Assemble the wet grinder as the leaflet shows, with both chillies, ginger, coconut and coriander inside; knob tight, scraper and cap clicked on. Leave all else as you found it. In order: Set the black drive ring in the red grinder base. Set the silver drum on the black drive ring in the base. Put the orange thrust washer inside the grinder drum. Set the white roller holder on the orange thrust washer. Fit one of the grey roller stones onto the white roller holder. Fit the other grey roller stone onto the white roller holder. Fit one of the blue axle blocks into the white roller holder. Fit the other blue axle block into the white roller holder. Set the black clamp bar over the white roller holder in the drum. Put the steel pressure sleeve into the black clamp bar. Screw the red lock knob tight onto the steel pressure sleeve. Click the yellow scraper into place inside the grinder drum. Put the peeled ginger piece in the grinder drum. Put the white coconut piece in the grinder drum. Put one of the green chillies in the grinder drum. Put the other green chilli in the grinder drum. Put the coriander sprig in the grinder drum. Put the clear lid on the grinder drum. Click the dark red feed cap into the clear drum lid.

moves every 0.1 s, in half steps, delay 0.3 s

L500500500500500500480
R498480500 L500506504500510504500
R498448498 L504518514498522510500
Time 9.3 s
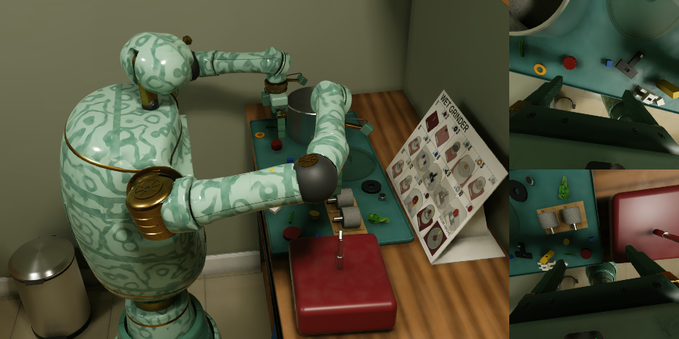C534 R534717553500600499515499401110e517665483 L506740658501600500514500401110e438695684

R494414492 L507524520498528512500
R487392480500504500500 L505524520500526510500
R470402451500508500500 L502516512500518506500
R449432418500512500500
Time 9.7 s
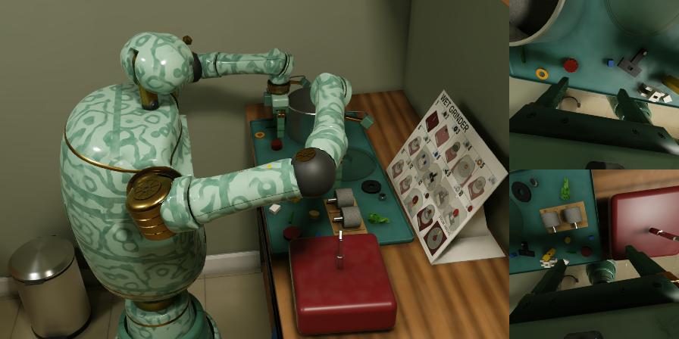C534 R533710553500600499515500401110e516661483 L507742660496600500504500400090e440696683

R436466394500516500500
R430488386500518500500e458488387
R428498384498518502500e452500388
R428500384498520502500
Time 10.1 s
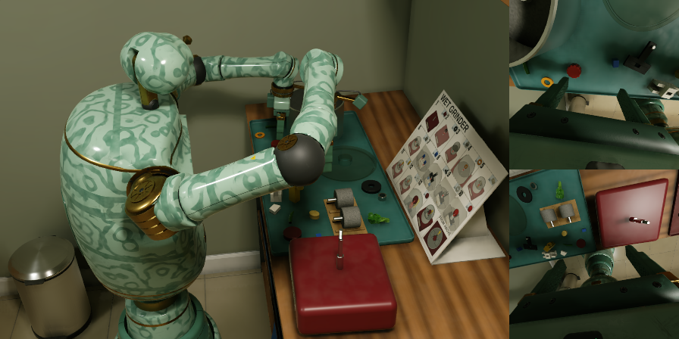C534 R526693541500600500508500400110e510648474 L508746662492600500493499400090e442698682

R434500394498518502500
R443502410498514502500
R453502424498512502500e424484433
R462500437498510502500e408456449
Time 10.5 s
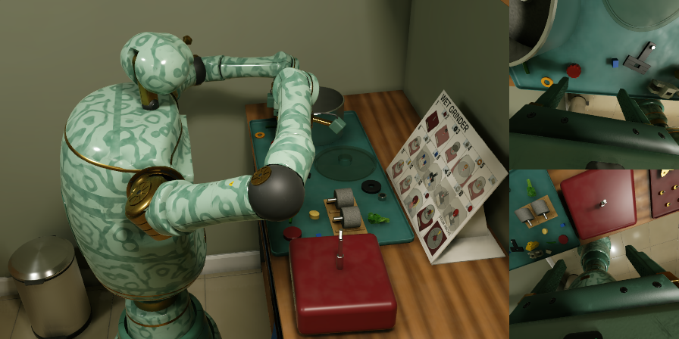C534 R511692517501600501494501400110e499647449 L508745662492600500493500400090e442698682

R468498453498508502500e405440467
R481500473e437458486
R494500490500502500500e474482497
R500500498e496498500
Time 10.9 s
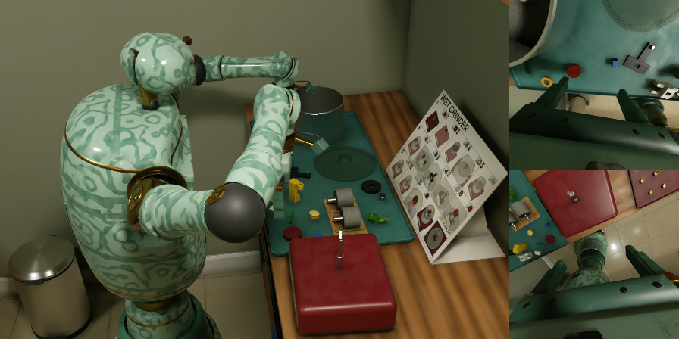C534 R502692502500600500486500401110e483644434 L508745662492600500493500400090e442698682

hold
hold
hold
hold
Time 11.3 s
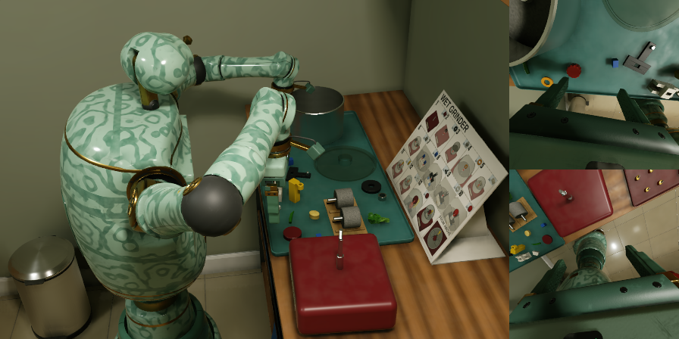C534 R500692500500600500485500401110e475638432 L508745662492600500493500400090e442698682

B499499497
B497497488
B494495474
B491492459
B488489446
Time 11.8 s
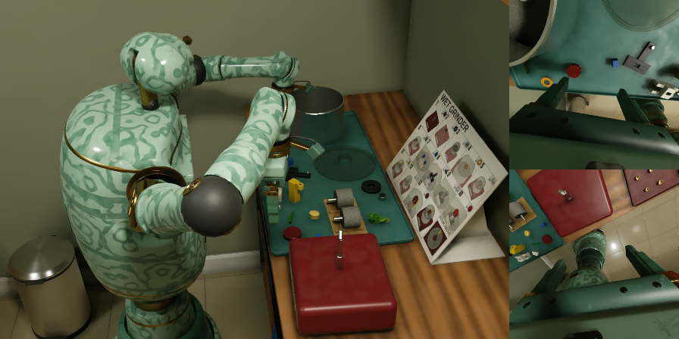C534 R500692500500600500485500401110e474638432 L508745661492600500493500400090e443698682

B485487436
B483486429
B482486426
B482486427
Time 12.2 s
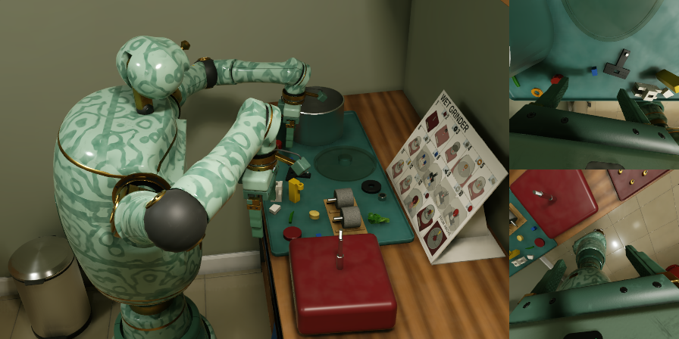C534 R491692487500600500474500403110e458638422 L517745647492600501482500402090e454698674

B483486430
B485487437
B488489448
B491492460
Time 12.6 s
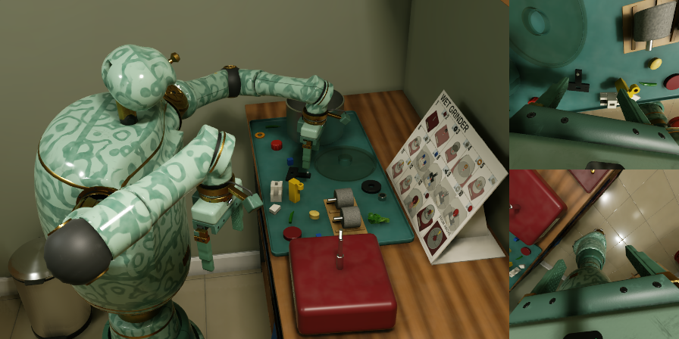C534 R470692465500600500454500411110e425638409 L529745616493600503462500408090e474698656

B494495474
hold
hold
hold
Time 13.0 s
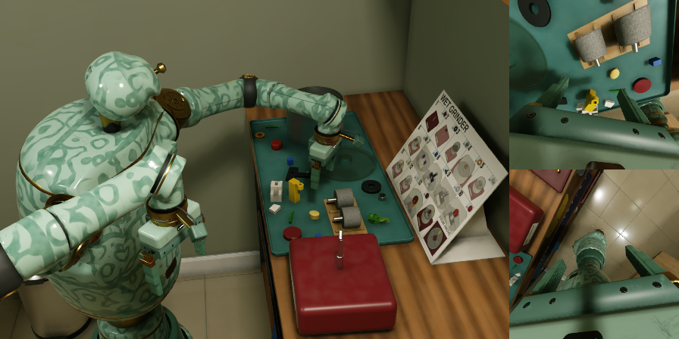C534 R452692452500600500441501419110e398638404 L534745592493600504448500415090e486698640

hold
hold
L508498510504514504500
L521500521506530510500
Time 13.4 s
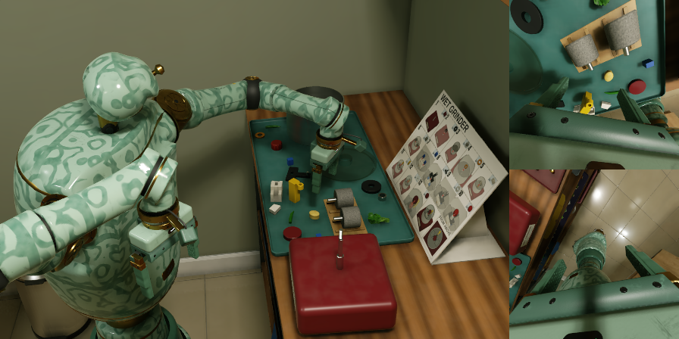C534 R450692451500600500439500421110e395638404 L535745589493600504446500416090e487698639

L537500533512544514500
L550500544517554515500
L564500554521560515500e540498455
L576504557522560513500e540492453
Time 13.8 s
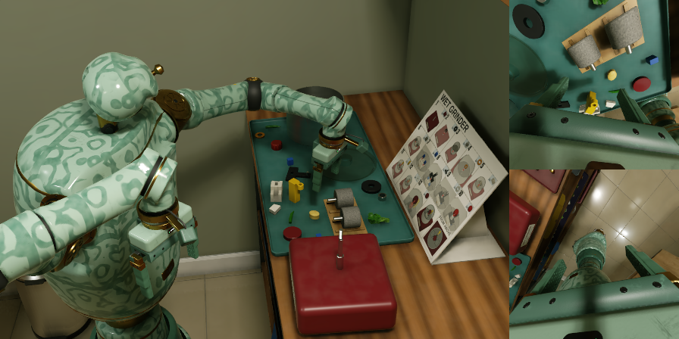C534 R450692451500600500439500421110e395638404 L536745591491599507438500422090e489699637

L588504559524560509500e540496447
L598506559524562507500e536512439
L594514553524556503500
L581524541520546501500
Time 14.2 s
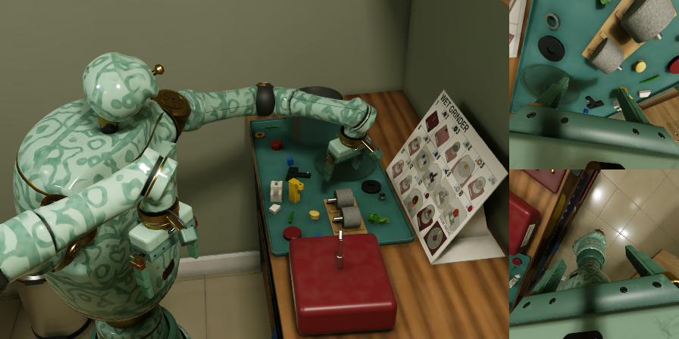C534 R450692451500600500439500421110e395638404 L549746602486596526412499453090e496699628

L553534524514528500500
L522536511508514498500
L506522504
hold
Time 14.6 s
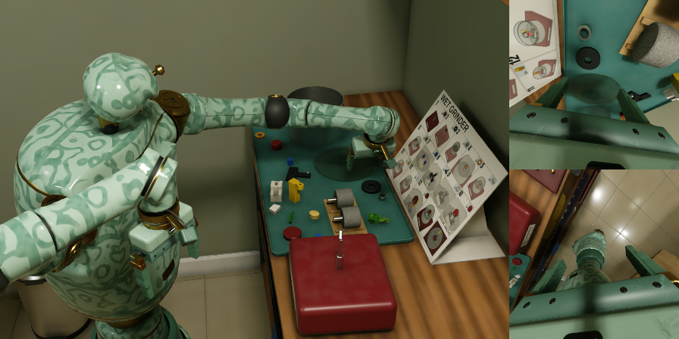C534 R450692451500600500439500421110e395639404 L568749612494590544400498490090e503702614

L500500500
L500500500500500498500
hold
L498502502500500500476
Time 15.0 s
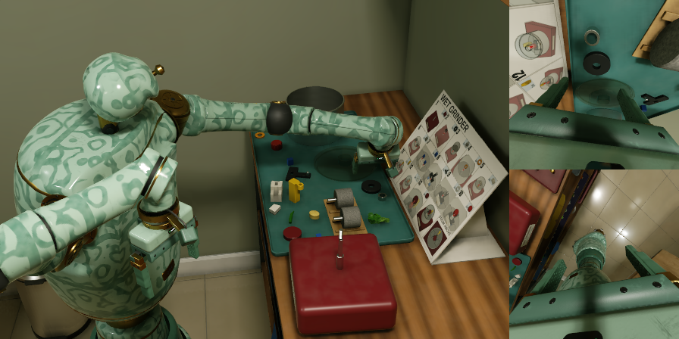C534 R450692451500600500439500421110e395639404 L571754614498588547400499496090e504704612

L498522502
L500542504
L500550502
L500546502500500498500
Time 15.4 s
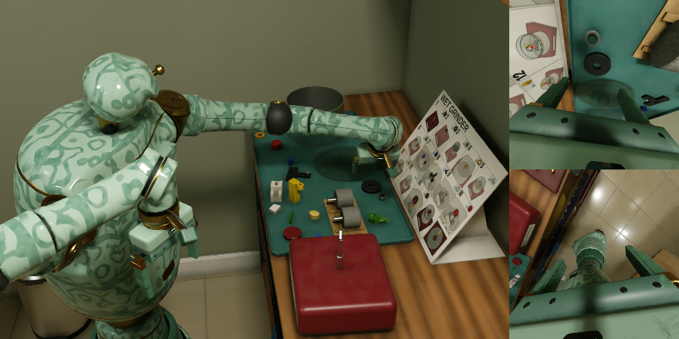C534 R450692451500600500439500421110e395639404 L571755614498588547400500496090e504705612

L500538500
L500526500
L500512500
hold
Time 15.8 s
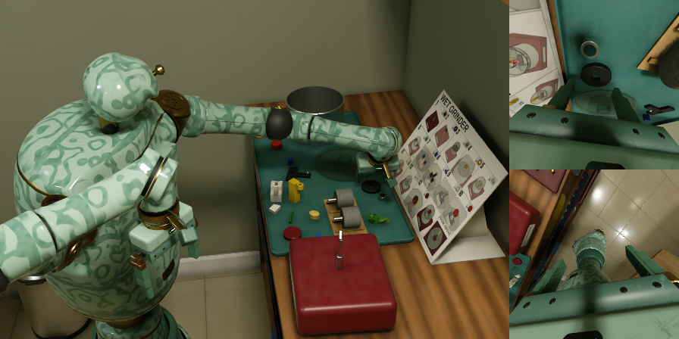C534 R450692451500600500439500421110e395639404 L572764614498588547400500496066e503708610

hold
L498498500500500500482
hold
L500500500
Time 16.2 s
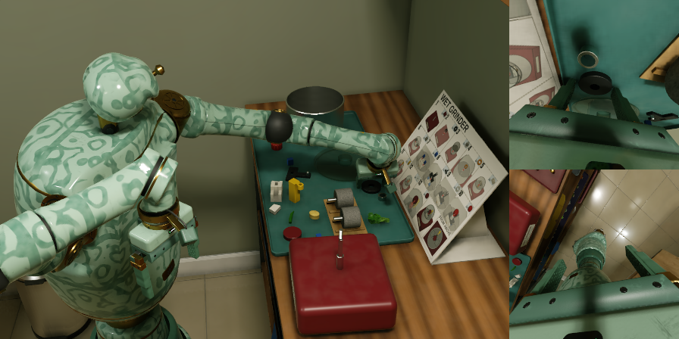C534 R450692451500600500439500421110e395639404 L572768614498588547400500496066e503709609

hold
hold
hold
L500470500500500500490
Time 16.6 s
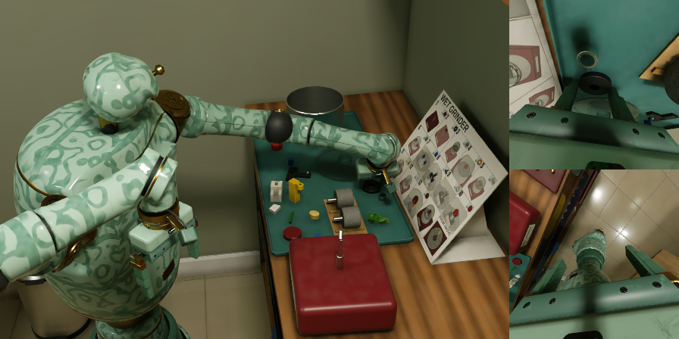C534 R450692451500600500439500421110e395639404 L572768614498588547400500496054e503709609

L498438494
L487414472500508500500
L474408445500518500500
L463418419500526502500e497476522
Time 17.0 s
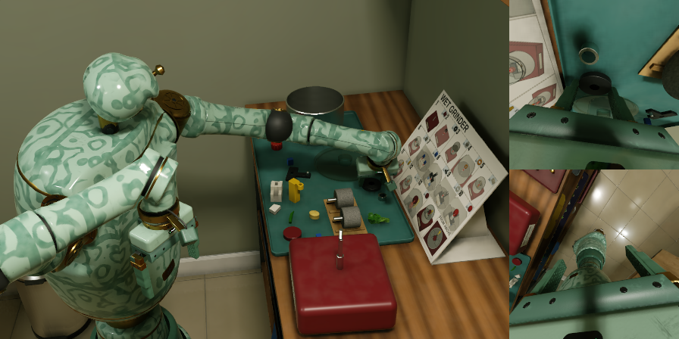C534 R450692451500600500439500421110e395639404 L572764614499588547400500496054e503709609

L459434401500530502500e504466512
L456444391500532502500e514448504
L454450388500532502500e520438493
L454450390498532504500e521434481
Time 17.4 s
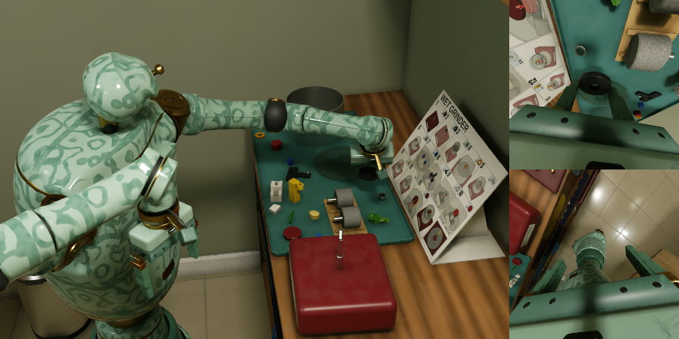C534 R450692451500600500439500421110e395638404 L566746601506588547401501511054e502704615

L454450390498532504500e523434469
L454450388498532502500e525432457
L454450386500532502500e522438449
L454450386500532502500e520438439
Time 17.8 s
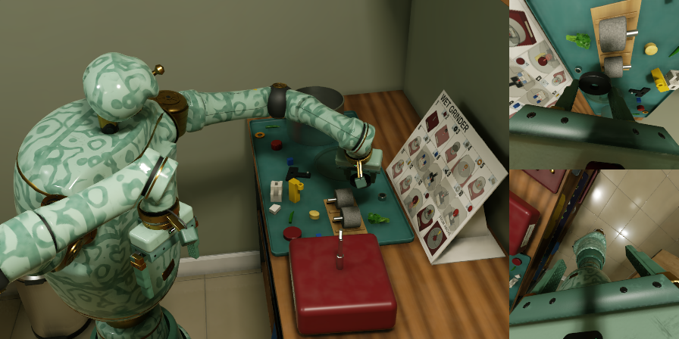C534 R450692451500600500439500421110e395638404 L557736578517588544406501535054e506693614

L454450388500532500500
L452448388500530500500
L452448386500530502500e507442422
L454448386498530502500
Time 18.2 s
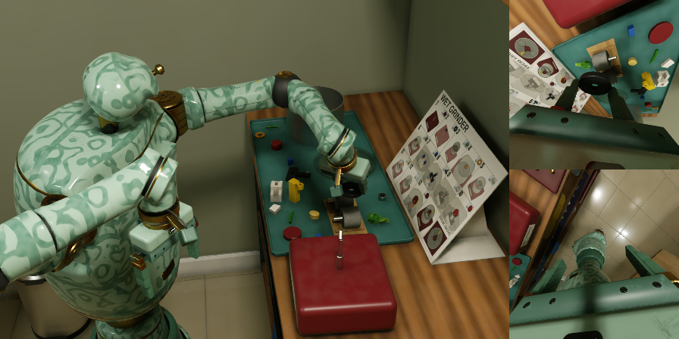C534 R450692451500600500439500421110e395638404 L547725554526588539417500556054e510680604

L454450388498530500500
L452460386498530500500
L452472386500530500500
L452482388500530500500
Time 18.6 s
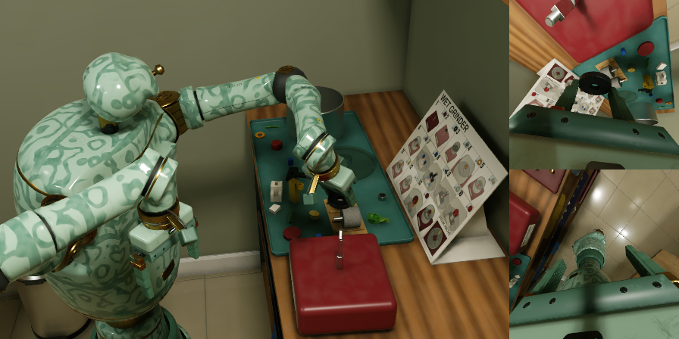C534 R450692451500600500439500421110e395638404 L537715530534588532431500572054e512668587

L456492399498528498500e487510420
L468508431498518498500e492524444
L483522465498510500500e497524468
L496518486e500516490
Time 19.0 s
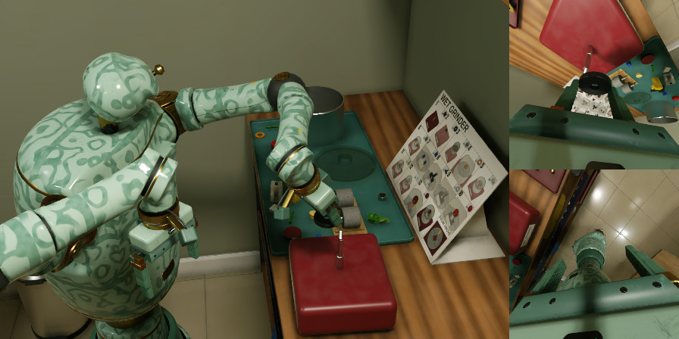C534 R450692451500600500439500421110e395638404 L527709506540588525448499586054e509663568

Le502510500
hold
hold
hold
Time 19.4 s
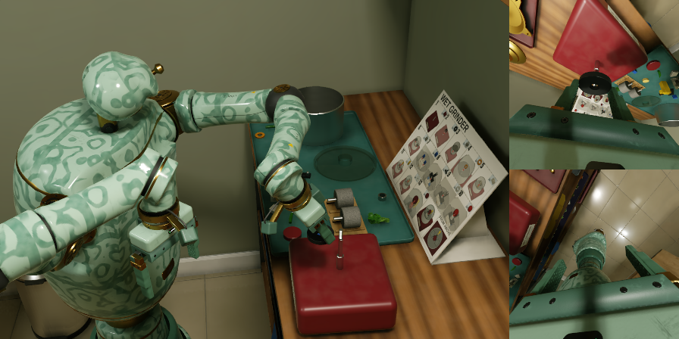C534 R450692451500600500439500421110e395638404 L523712499542588521454500589054e508667560

hold
L517502515
L537504527
L547506534
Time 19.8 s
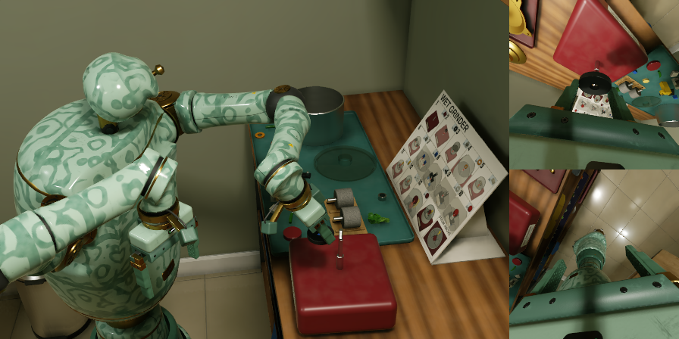C534 R450692451500600500439500421110e395639404 L523712499542588521454501589054e508667560

L547506534
L537518527
L525530517502500498500
L512536510
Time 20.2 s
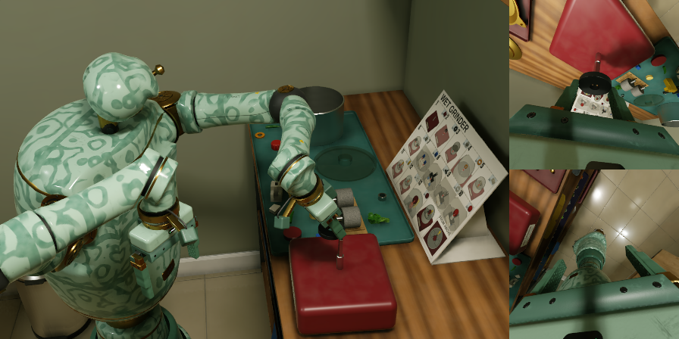C534 R450692451500600500439500421110e395639404 L531713504541589521454500589054e510670565

L504534504
L498526500
L498518500e500524500
L498508500e500516500
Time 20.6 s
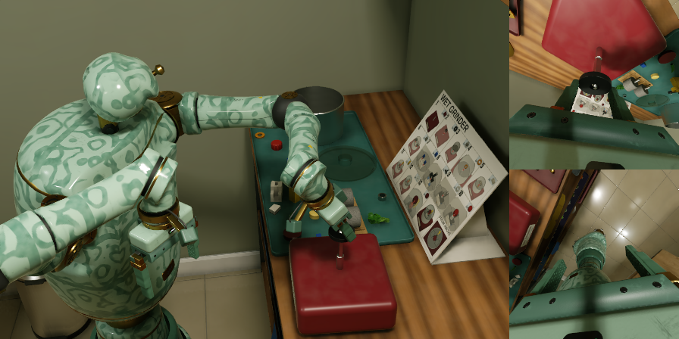C534 R450692451500600500439500421110e395639404 L536720508542588522454500589054e511676568

Le500506502
hold
hold
hold
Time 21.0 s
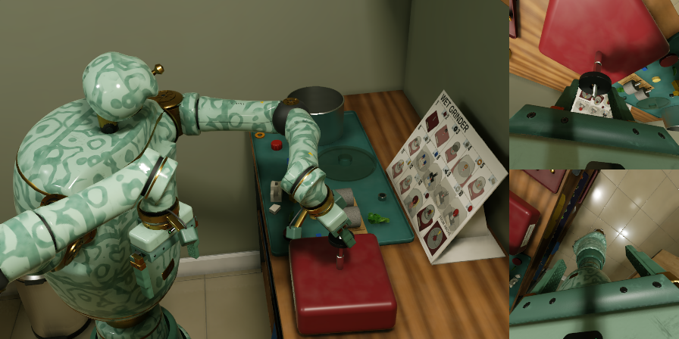C534 R450692451500600500439500421110e395638404 L536723508542588522454500589054e512680568

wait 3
L498524500
L498550500
L500568500
L500570500
L498564500
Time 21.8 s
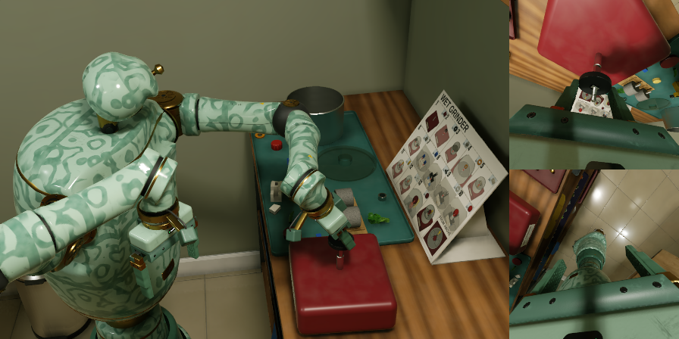C534 R450692451500600500439500421110e395638404 L536727508542588522454500589054e512681568

L498552500
L498536500
L498522502
L500510502
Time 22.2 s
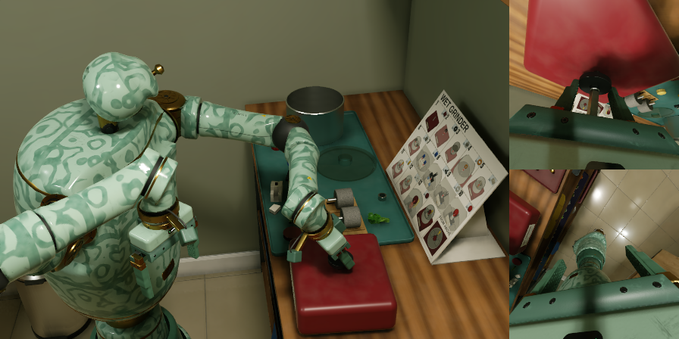C534 R450692451500600500439500421110e395638404 L536741507542588522454500589054e511692568

L500504500
hold
hold
L500500500500500500500
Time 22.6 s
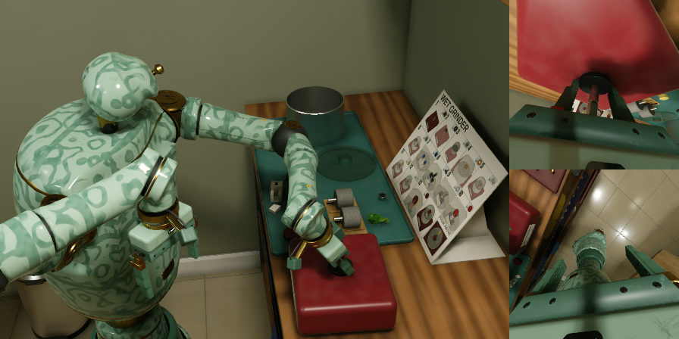C534 R450692451500600500439500421110e395638404 L536744507543588522454501589054e510696569

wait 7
L500500500500500500512
hold
hold
hold
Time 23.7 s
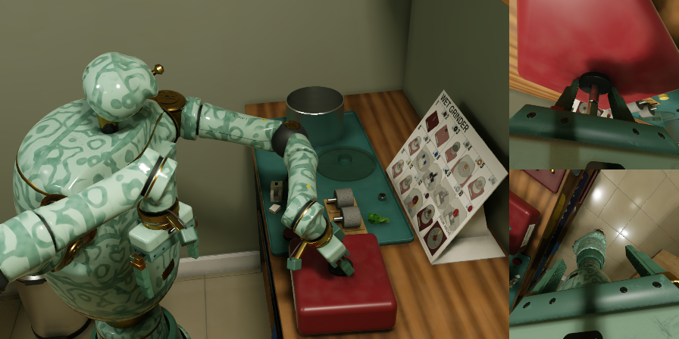C534 R450692451500600500439500421110e395638404 L536744507543588522454501589055e510696568

L498492500
L498466500500500502500
L498434500
L498400500
L498382504500498500500
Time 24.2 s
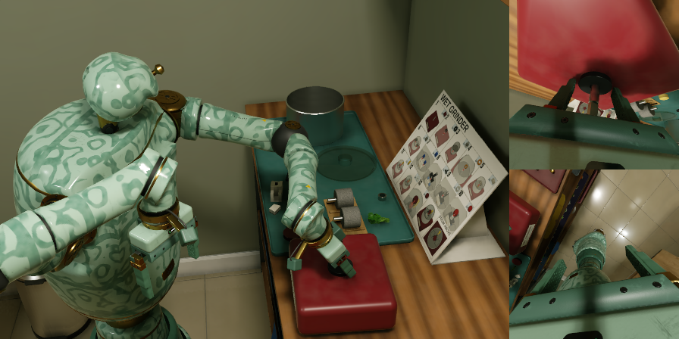C534 R450692451500600500439500421110e395638404 L536744507543588522454500589066e510695568

L497378522498490502500
L494392546498478504500
L485432587498460504500
L478472619496442506500e493434586
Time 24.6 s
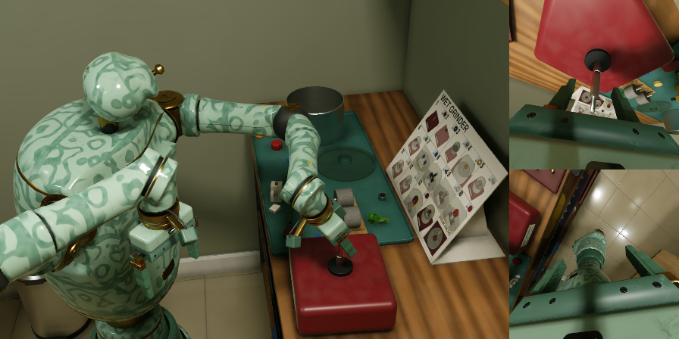C534 R450692451500600500439500421110e395638404 L536726507542588522454500589066e512681569

L471498635494432506500e491456600
L469506633494428506500
L464508627494428506500
L464508623494428506492
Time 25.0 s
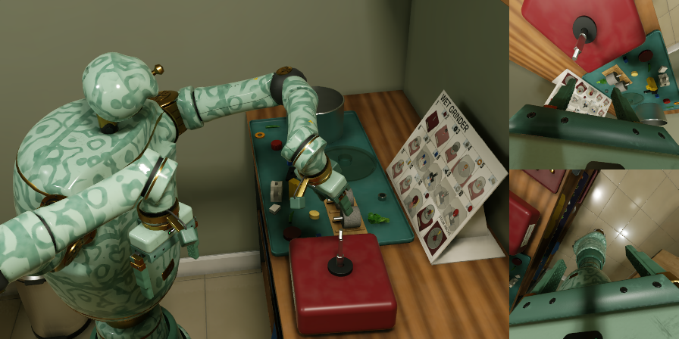C534 R450692451500600500439500421110e395639404 L533711524533590529432501574066e511663581

L466508615494428504500
L468508609492426502491
L468508605492428500500
L470508601494428500491
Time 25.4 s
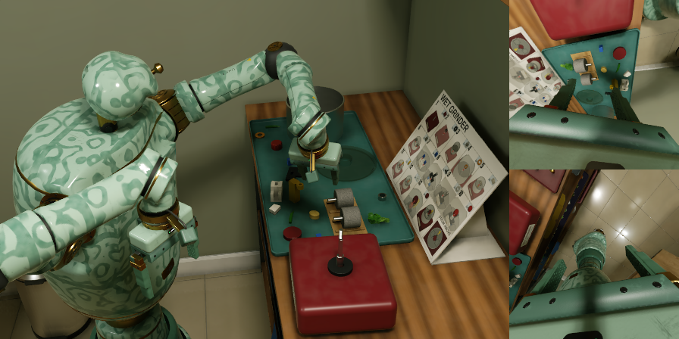C534 R450692451500600500439500421110e395638404 L527712551513592536405501531058e506657603

L471508597494428500500e447522590
L473508595494428500496
L477508595494428498500
L483508593494428496500
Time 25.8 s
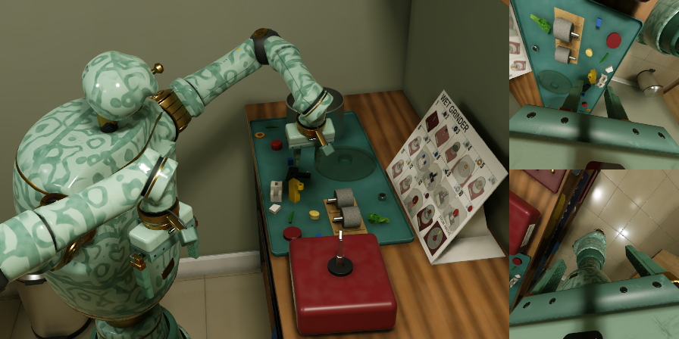C534 R450692451500600500439500421110e395638404 L521714573495595532402502480040e497656623

L487508591496430496500
L491508590496430496500
L495508590498428494500
L497510592500428494500
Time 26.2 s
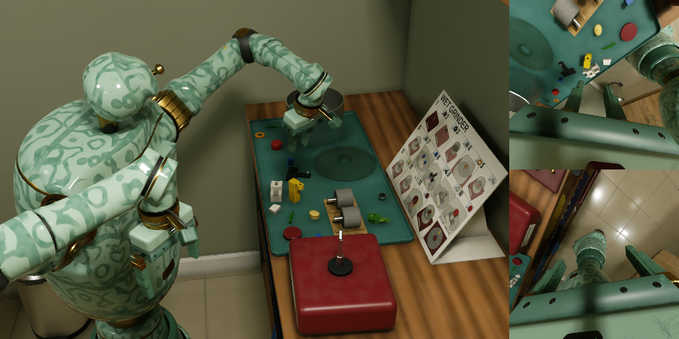C534 R450692451500600500439500421110e395638404 L517715593483596520425501434036e484664641

L501510594500430494500
Re500500500 L503508598500430492500e445554526
L504508604502428492500e447534522
L504508612506426494500e447520520
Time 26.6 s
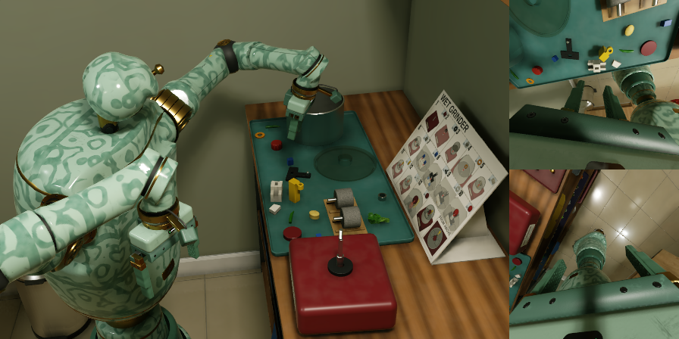C534 R450692451500600500439500421110e395638404 L516717612480598507468500405036e470677652

L506508614506426494500e455510516
L506508612506428494500e462504511
L502508616506428494500e464498511
L500506618508428492500e468496509
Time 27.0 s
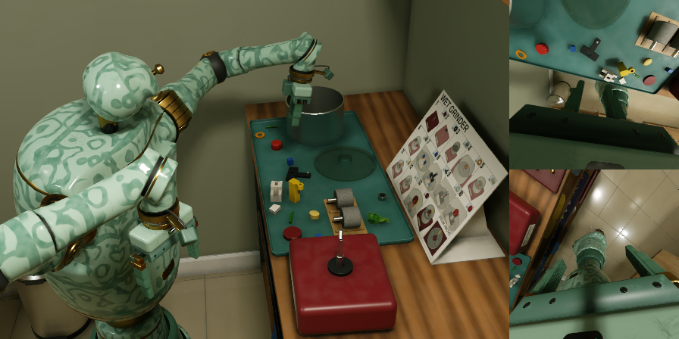C534 R450692451500600500439500421110e395638404 L517718633485599497519500402036e459686657

L496508622510428494500e478500505
L492508626510430496500e490504500
L490510628510430496500e498502500
L488510628510430496500e508498498
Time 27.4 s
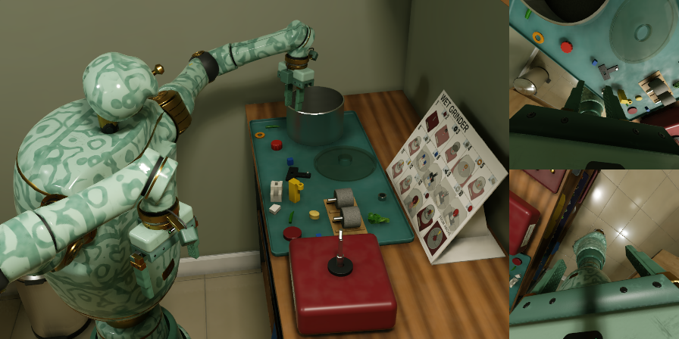C534 R450692451500600500439500421110e395639404 L518720656492599493565500424036e452686659

L486508623510432496500e520496495
L488510608510440498500
L493520574508460498500
L495528540506478500500
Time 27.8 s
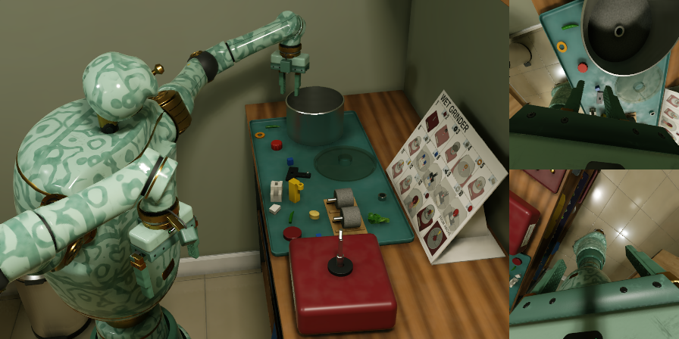C534 R450692451500600500439500421110e395638404 L517722683498600496594501465036e452686659

L497518518
L498506506504496500500
L498500502
hold
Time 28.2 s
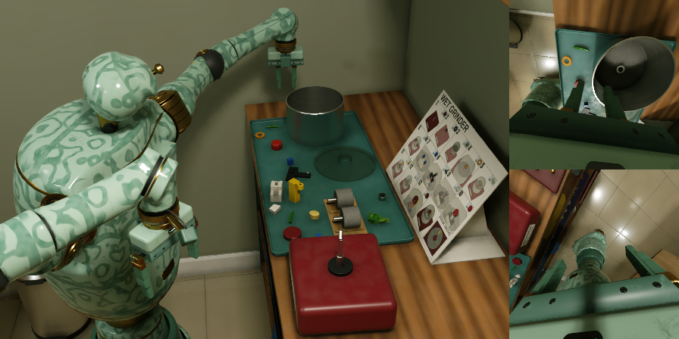C534 R450692451500600500439500421110e395638404 L515726699500600498600500496036e457684658

hold
L500502498500500500496
L498512490500490500500
L497524482500480500496
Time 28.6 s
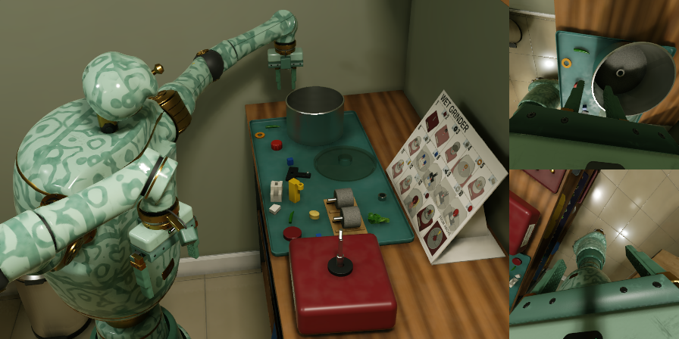C534 R450692451500600500439500421110e395638404 L515727699500600500600500497036e456685658

L497540480500476500500
L497554480498480500500
L498564488498488498500
L498570496e492518500
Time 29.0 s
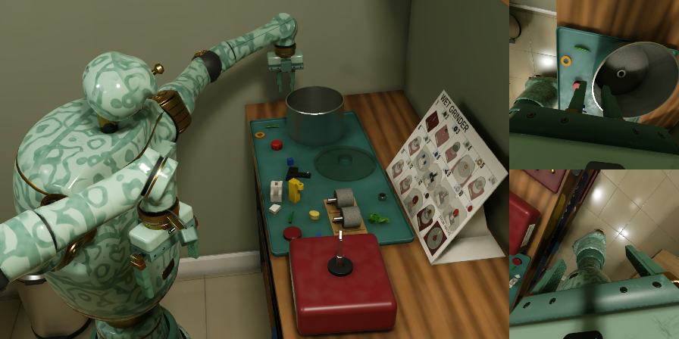C534 R450692451500600500439500421110e395638404 L515729697500600500600500504028e454686659

L500568500500498500500
L500562500
L500548500
L498532500
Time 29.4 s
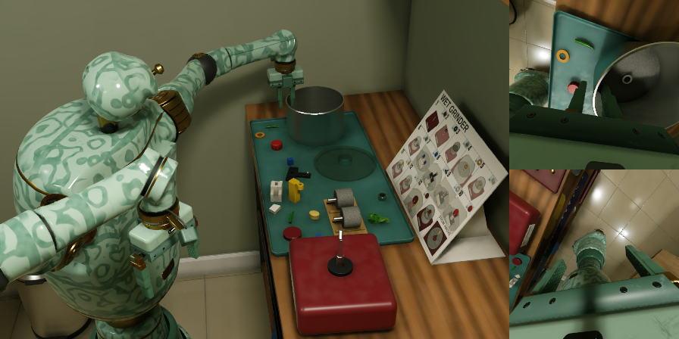C534 R450692451500600500439500421110e395638404 L514743695500600500599500514028e451688659

L498514500
L498504500
hold
L500500500500500498472
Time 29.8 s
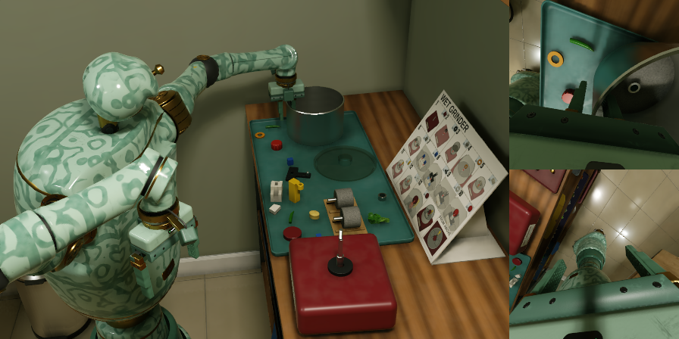C534 R450692451500600500439500421110e395638404 L515753695500600500599500514028e452689659

hold
L500498500500500500500
hold
hold
